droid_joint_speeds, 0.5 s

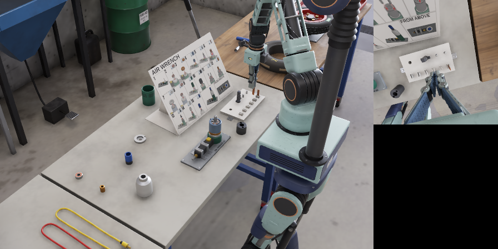R joints 36 36 -10 112 11 32 -52, 358 -317 935, 0 -1 -100, -1 -100 1, 2. Torso joints 447. Base. Camera -330 1188 2029, 44 -64 -63, -83 -56 -1

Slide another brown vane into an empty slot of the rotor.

[-0.60, -0.39, -0.21, 0.38, 0.05, 0.03, 0.76, 1.00, 0.000, 0.000, 0.000, 0.000]
